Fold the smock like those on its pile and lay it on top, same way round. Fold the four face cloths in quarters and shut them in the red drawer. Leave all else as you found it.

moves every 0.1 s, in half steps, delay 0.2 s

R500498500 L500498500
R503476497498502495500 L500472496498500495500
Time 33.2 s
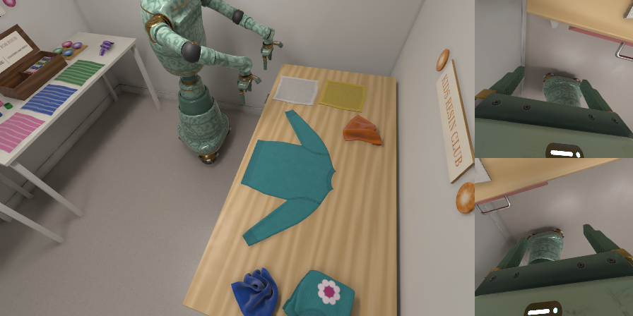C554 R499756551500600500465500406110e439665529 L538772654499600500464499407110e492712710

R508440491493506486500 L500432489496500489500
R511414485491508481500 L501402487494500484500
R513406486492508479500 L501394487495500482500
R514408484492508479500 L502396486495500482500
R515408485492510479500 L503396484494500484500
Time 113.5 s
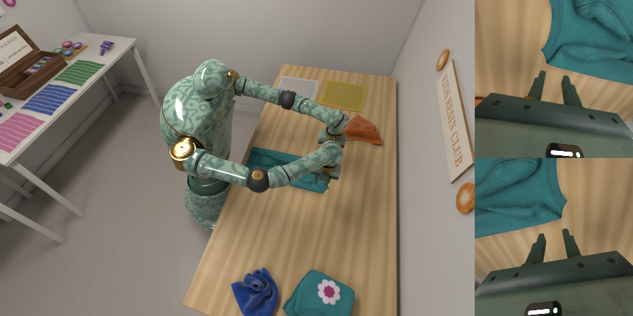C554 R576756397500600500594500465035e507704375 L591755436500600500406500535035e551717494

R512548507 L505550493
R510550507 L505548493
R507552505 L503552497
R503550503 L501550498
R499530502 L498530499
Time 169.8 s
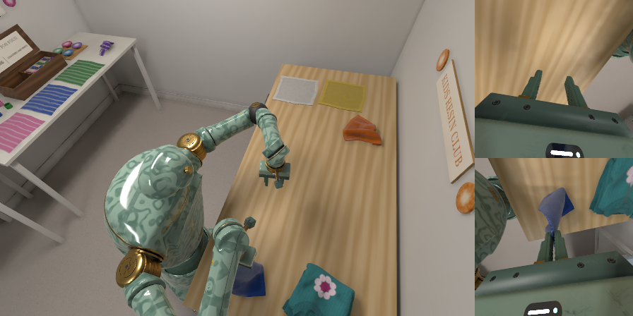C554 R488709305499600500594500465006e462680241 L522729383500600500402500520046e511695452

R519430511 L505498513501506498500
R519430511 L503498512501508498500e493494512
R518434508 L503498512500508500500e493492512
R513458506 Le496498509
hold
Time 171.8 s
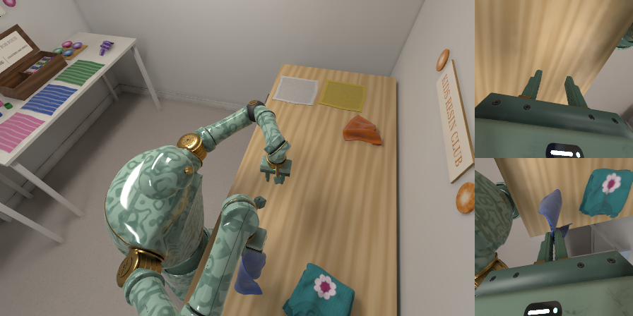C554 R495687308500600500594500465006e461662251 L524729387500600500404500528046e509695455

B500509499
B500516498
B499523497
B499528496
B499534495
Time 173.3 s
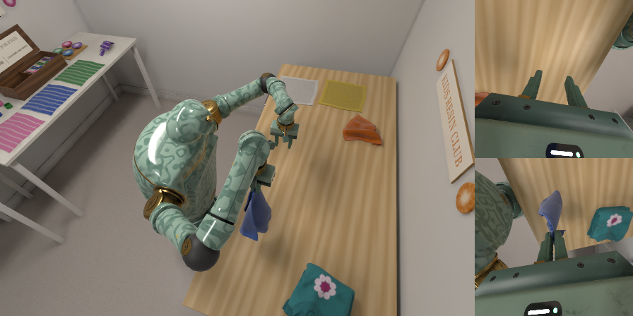C554 R506687360500600500592500460006e469662305 L539729438500600500406500533046e528695507

B498564492
B499563492
B499562492
L500500500 B499560492
B499558493
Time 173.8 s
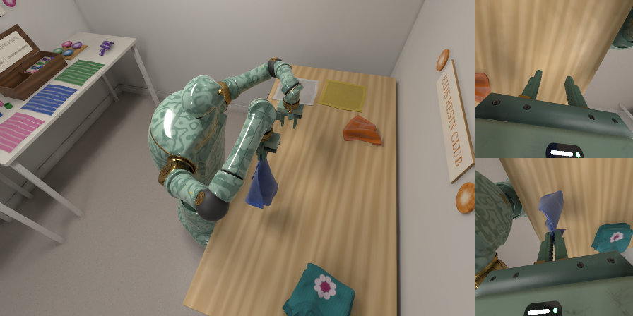C554 R512687388500600500591500457006e474662331 L548729465500600500407500536046e537695531

B499555493
B499551493
B499547494
B499542495
B499537495
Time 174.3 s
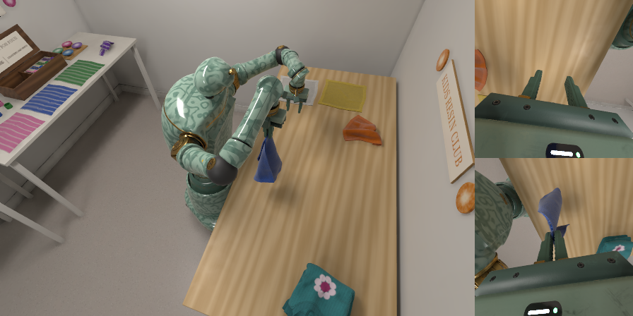C554 R520687414500600500589500455006e480662358 L557729490500600500408500538046e549695557

B499532496
B499526497
B499520498
B500514498
B500508499
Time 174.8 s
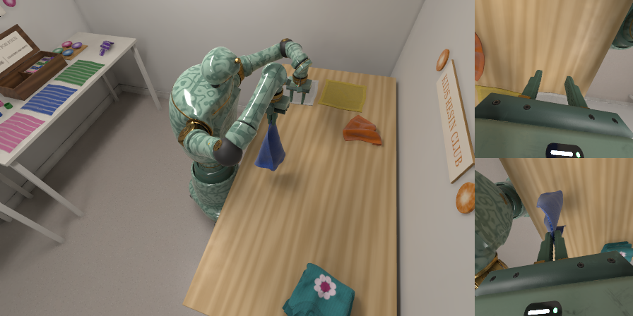C554 R524687429500600500589500454006e484662375 L563729504500600500408500540046e556695573

hold
hold
hold
hold
hold
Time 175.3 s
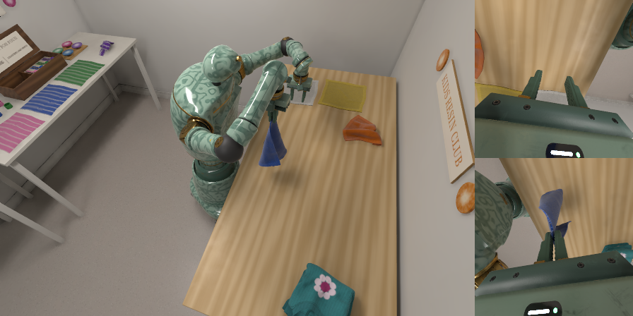C554 R525687431500600500589500454006e485662379 L564729507500600500408500540046e557695576

hold
hold
hold
hold
hold
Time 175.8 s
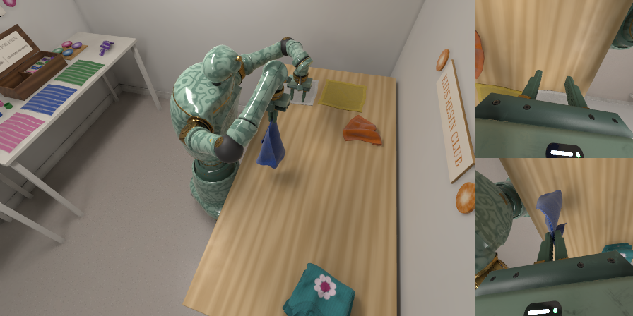C554 R525687431500600500589500454006e485662379 L564729507500600500408500540046e557695576

hold
hold
hold
hold
hold
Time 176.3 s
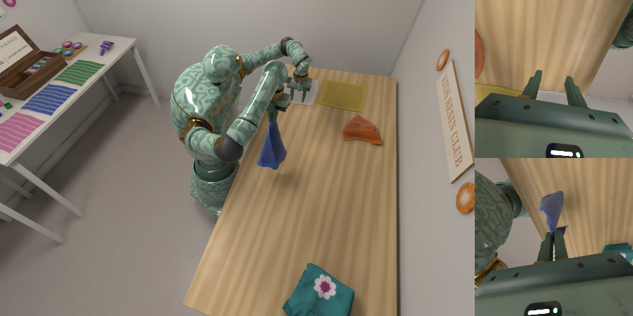C554 R525687431500600500589500454006e485662379 L564729507500600500408500540046e557695576

hold
hold
hold
hold
hold
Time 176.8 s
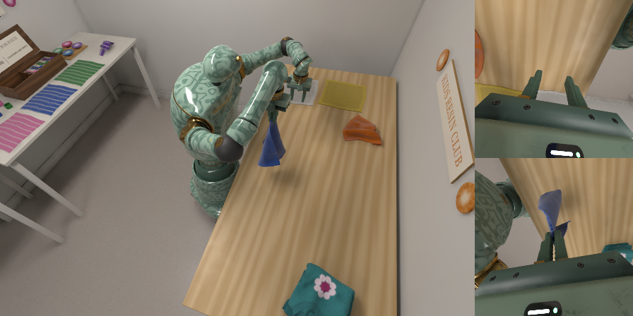C554 R525687431500600500589500454006e485662379 L564729507500600500408500540046e557695576

hold
hold
hold
hold
hold
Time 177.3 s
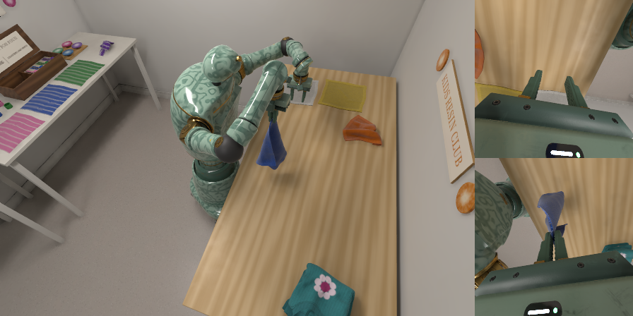C554 R525687431500600500589500454006e485662379 L564729507500600500408500540046e557695576

hold
hold
hold
hold
hold
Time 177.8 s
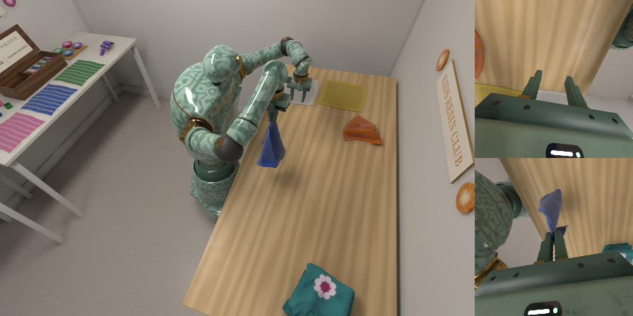C554 R525687431500600500589500454006e485662379 L564729507500600500408500540046e557695576

hold
hold
hold
hold
hold
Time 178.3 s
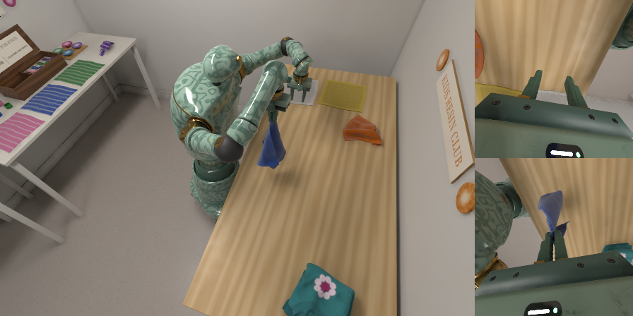C554 R525687431500600500589500454006e485662379 L564729507500600500408500540046e557695576

hold
hold
hold
hold
hold
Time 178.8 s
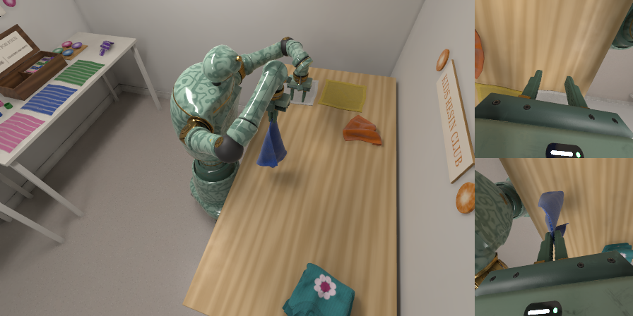C554 R525687431500600500589500454006e485662379 L564729507500600500408500540046e557695576

hold
R515500522500498500500 L502498510
R531502544500496500500 L507496518500498500500
R541504555500496500500 L509496524
R540504554500496500500 L510496522500498500500
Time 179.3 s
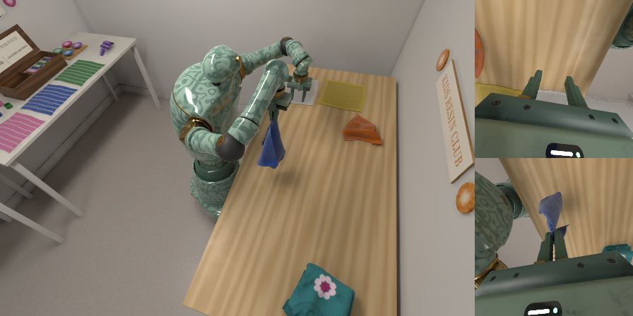C554 R527688434500600500589500455006e486662380 L564729508500600501408500540046e557695577

R537504551501496498500 L509496519500498500500
R538502552501494498500 L508496521500498500500
R538502552501494498500 L508496521500498500500
R538504552500496500500 L508494521500498500500
R538504552500496500500 L508494521500498500500
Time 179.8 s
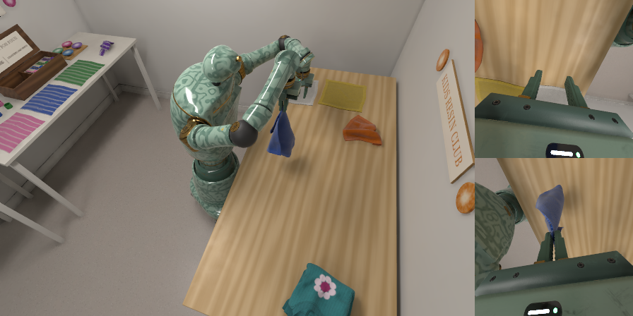C554 R538689448499600500591501459006e497661393 L567728513500600500407500538046e555695581

R538504552501494498500 L510496522500498500500
R538502554 L508496521500498500500
R538502552501496498500 L508496521500498500500e488492519
R538502552501494498500 L508496521500498500500
R534506548 L509496519
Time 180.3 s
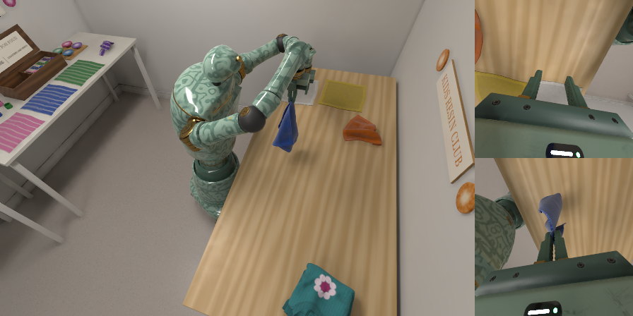C554 R549690462500600500593500462006e504660408 L570727519500600500407500536046e552695586

R519524521 L504498511500498500500
R501542492500498500500 L500498500
R492550474 L497498492
R490550474 L496498489
R486550468 L494500484
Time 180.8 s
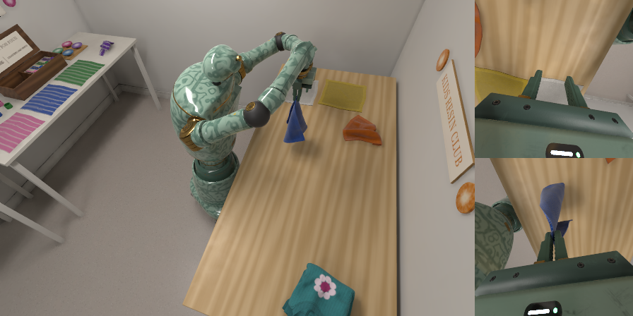C554 R554696468500600500594500465006e509663416 L572727522500600500406500535046e550694588

R482552457 L491500476
R480552450 L489498469
R480552450e492546440 L490498467
R480550450 L492498468
R480550450 L491500470
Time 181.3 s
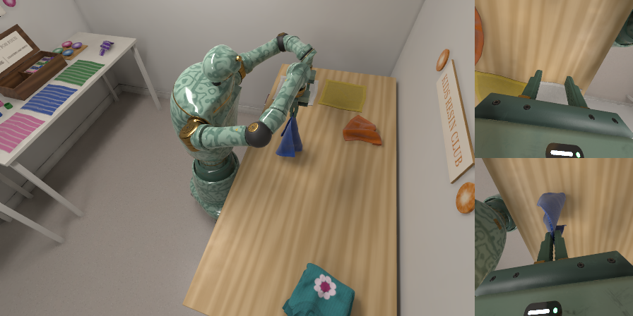C554 R550711457500600500594500465006e509673402 L570727516500600500406500535046e553693584

R480550450 L489498469
R480550452 L488498467
R481548454 L486500461
R482546455 L484504456
R482542455 L484504452
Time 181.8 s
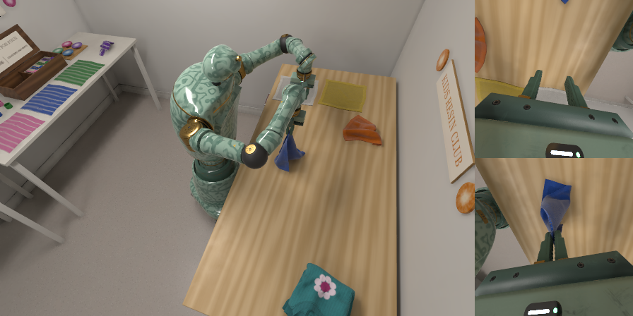C554 R545724444500600500594500465006e505684387 L567727507500600500406500535046e556692577

R484542456 L484504452
R484544458 L484502452
R484544458 L484504452
R482542457 L484504452
R482542455 L484504452
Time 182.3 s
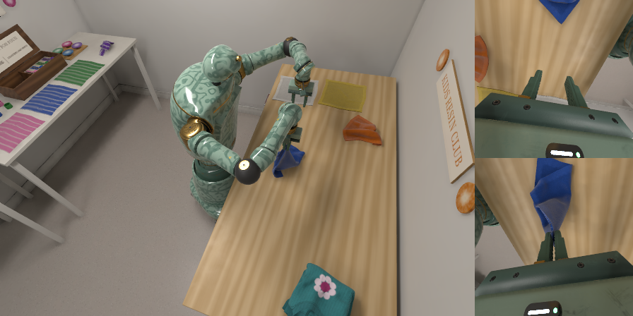C554 R541737432500600500594500465006e498692376 L563728494500600500406499535046e560690566

R482542455 L484502452499500497500
R482542455 L484504452e508504451
R482538457 L480506450
R482536455 L480508450
R482534455 L481506448
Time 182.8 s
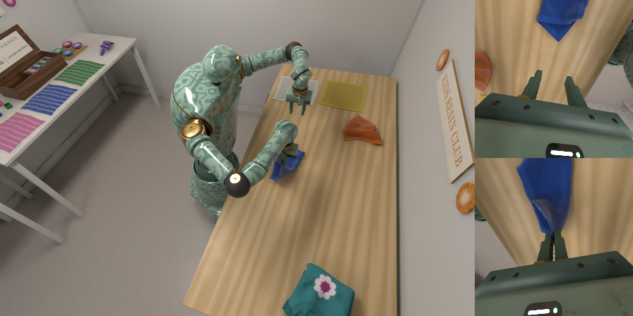C554 R536748420500600500594500465006e488699368 L559730481500600500406500535046e563689554

R481534454 L479508447
R481534454 L479508447
R483534453 L479508447
R483532453 L479508447
R481534454 L481508448e495510447
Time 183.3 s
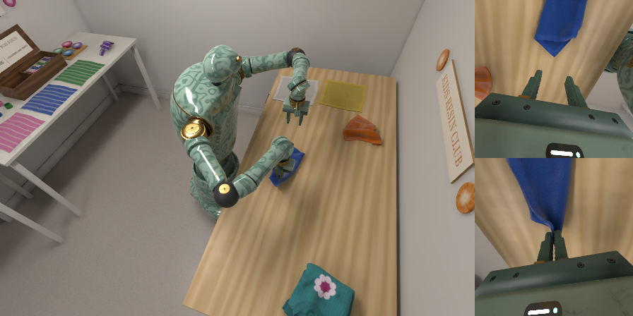C554 R531758408500600501594501465006e478704361 L554732467500600500406500535046e563690540

R481534454 L480508450
R484530458 L481508453
R490518474 L487504470
R495506491
hold
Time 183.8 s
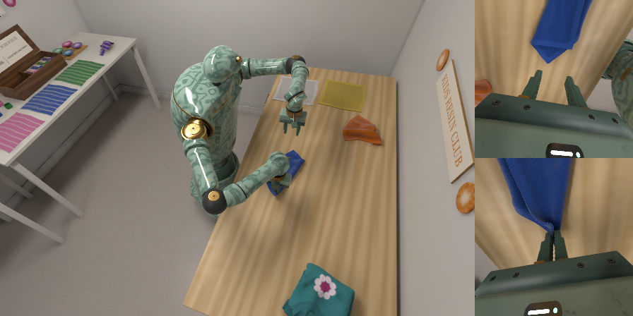C554 R527766397500600501594501465006e467708357 L549734454500600500406500535046e561691526

L499500502
hold
hold
hold
hold
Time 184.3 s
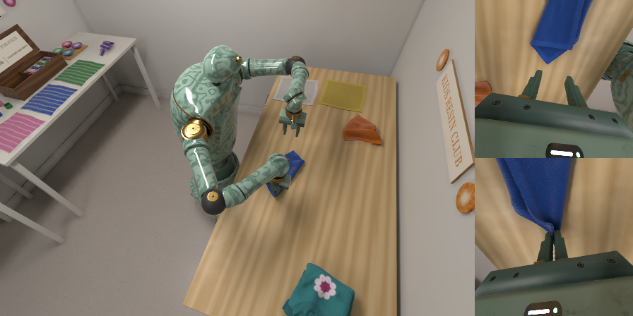C554 R527767396500600500594500465006e466708357 L548734454500600500406500535046e561691525

L500498500
hold
R499498502
hold
L494506499500508500500
L487516494500520500500
L482524492500526500500
L480528491500530500500
L480528491500530500500
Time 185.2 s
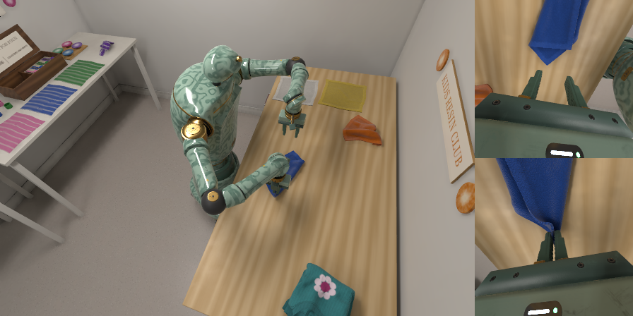C554 R527767396500600500594500465006e466708357 L547736453500600500409500541046e561693524

L480528491500530500500
L480528491500530500500e496538485
L480528491500530500500e496538485
L480528491500530500500e494536484
L480528491500532500500e493534486
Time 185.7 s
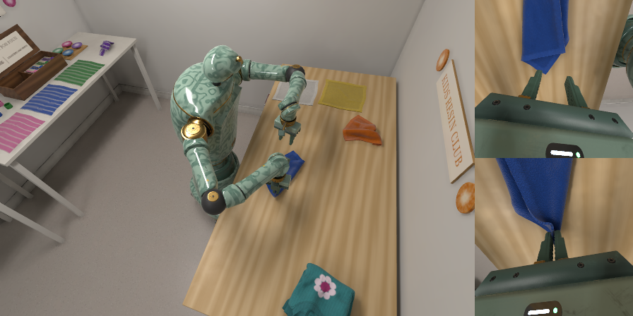C554 R527767396500600500594500465006e466708357 L542744450500600500423500564046e560701520

R500498500 L480526491500532500500e493532486
L479526493500530500500e493534486
L480528491500530500500
L480528491500530500500
L483520495500524500500
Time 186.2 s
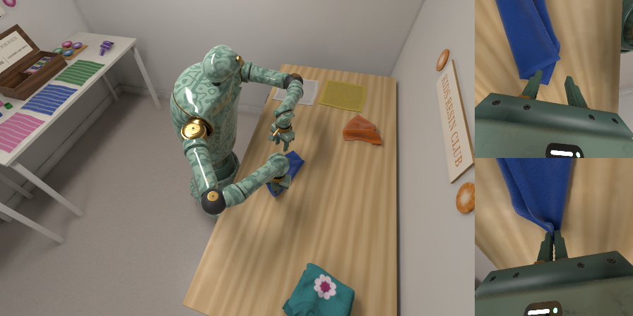C554 R527767396500600500594500465006e466708357 L537751448500600500445500583046e559711516

L491508496
L498502499
hold
hold
hold
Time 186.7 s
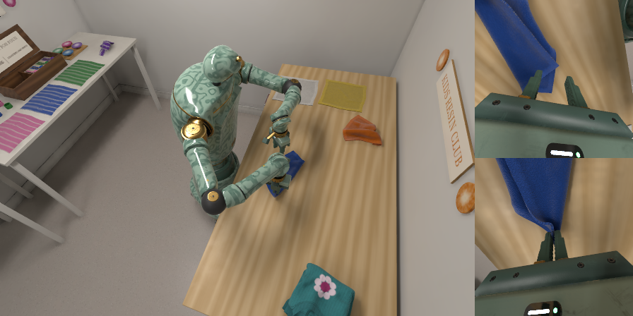C554 R527767396500600500594500465006e466708357 L534756446500600500459500591046e557716514

L498518504509500504495
L498538505520500509492
L497546503524500510500
L497544503522500510500
L497540503515500506500
L499534502
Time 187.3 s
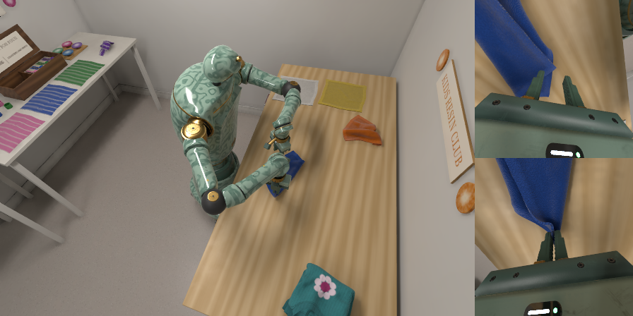C554 R527767396500600500594500465006e466708357 L534762447495599512459487590038e555717511

L499532502e491532500
L499530502
L498518499
hold
hold
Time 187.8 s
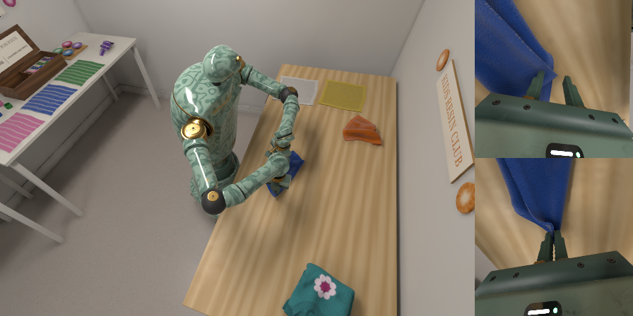C554 R527767396500600500594500465006e466708357 L534772447492598518460480589038e553723509

L499498502
hold
L499502502
L500504500
L500506500
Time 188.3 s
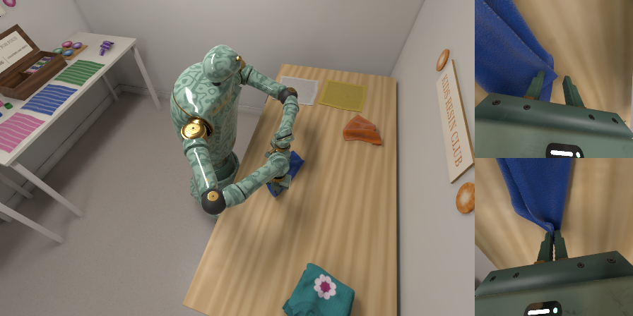C554 R527767396500600500594500465006e466708357 L534773447492598518460480589038e552724509

L500506500
L499506502
L499498502
hold
hold
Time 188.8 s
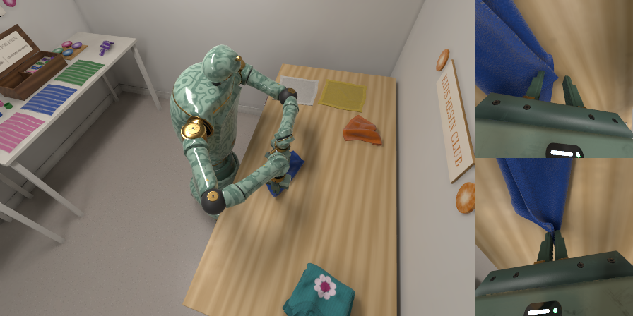C554 R527767396500600500594500465006e466708357 L534774447492598518460481589037e552725509

hold
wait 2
L497502501495500498500
L497504501490500493500
L499504502486500492500
L500504500485500494500
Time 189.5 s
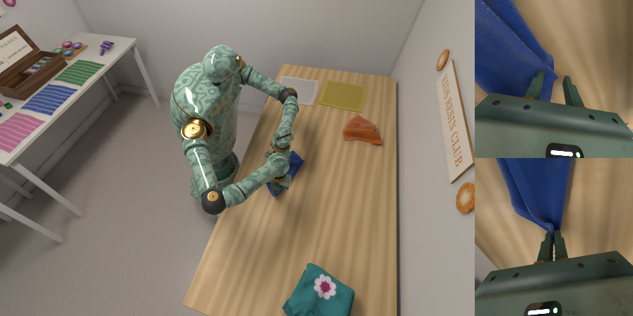C554 R527767396500600500594500465006e466708357 L533774447493599515460483590037e553725510

L498504499485500494500
L499504502487500494500
L499502502493500497500
hold
hold
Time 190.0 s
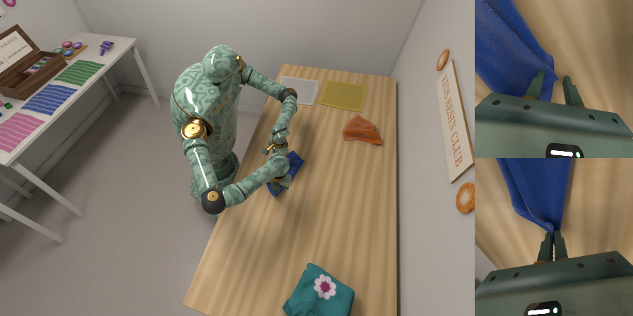C554 R527767396500600500594500465006e466708357 L533774447499600503459497591038e553730515

L499500502500500500500
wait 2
L500502500
L500502500500500500495
L499500497
L501500498500500500495
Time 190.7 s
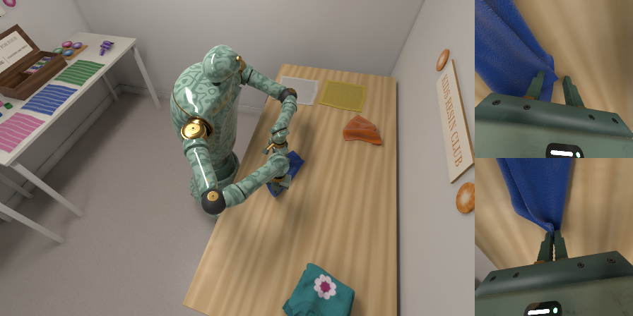C554 R527767396500600500594500465006e466708357 L534775447499600502459498591037e554730516

L502500496
L502500496500500500495
L502500496
L502502496500500500495
L502500496
